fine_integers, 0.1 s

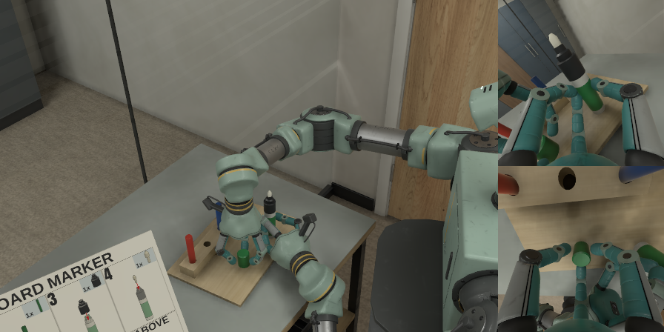R 522 -88 39, 0 0 -100, -77 -64 0, 35, tips 0 -26 147, 22 13 147, -22 13 146. L 484 -181 66, 66 -75 -3, -75 -66 0, 17, tips 0 25 146, 7 -11 141, -6 -11 141. Base. Camera 230 768 995, 23 -76 -61, -97 -26 -5
52195,-8799,3913,28404,-13413,18,3515,0,-2617,14659,2194,1258,14653,-2170,1294,14641,48404,-18084,6607,17463,-7900,16899,1748,0,2501,14579,700,-1067,14113,-589,-1095,14077,0,0,0

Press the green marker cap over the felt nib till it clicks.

52201,-8835,3975,28409,-13414,24,2664,0,-2117,14659,1789,1100,14612,-1770,994,14641,48425,-18088,6562,17465,-7910,16901,296,0,601,13779,211,29,13616,-88,204,13477,-8,18,2
